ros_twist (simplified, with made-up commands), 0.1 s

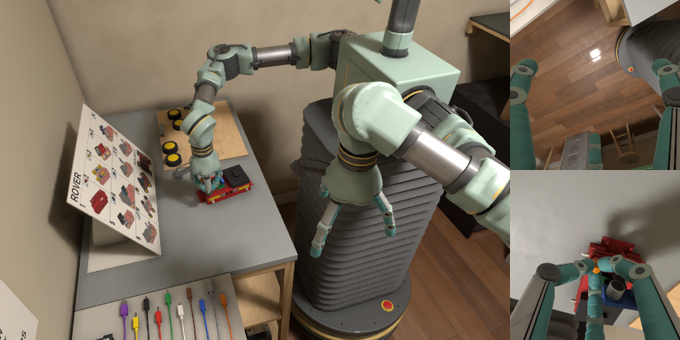R 527 -53 56, -1 -1 -100, -9 -100 1, 5, tips 0 -9 144, 10 6 145, -9 5 145. L 333 370 313, 0 0 -100, 0 -100 0, 142, tips 0 82 147, 71 -41 147, -71 -41 147. Base. Camera 596 734 825, -20 -72 -67, -96 28 -2

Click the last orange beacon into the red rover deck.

right_twist: {linear: {x: 0.000, y: 0.000, z: -0.031}, angular: {x: 0.00, y: 0.00, z: 0.00}}
right_gripper: {position: 0.032}
right_thumb: {thumb_x: 0.000, thumb_y: 0.000, thumb_z: 0.000}
right_index: {index_x: 0.000, index_y: 0.000, index_z: 0.000}
right_middle: {middle_x: 0.000, middle_y: 0.000, middle_z: 0.000}
left_twist: {linear: {x: 0.000, y: 0.000, z: 0.000}, angular: {x: 0.00, y: 0.00, z: 0.00}}
left_gripper: {position: 0.142}
left_thumb: {thumb_x: 0.000, thumb_y: 0.000, thumb_z: 0.000}
left_index: {index_x: 0.000, index_y: 0.000, index_z: 0.000}
left_middle: {middle_x: 0.000, middle_y: 0.000, middle_z: 0.000}
cmd_vel: {linear: {x: 0.000, y: 0.000}, angular: {z: 0.00}}
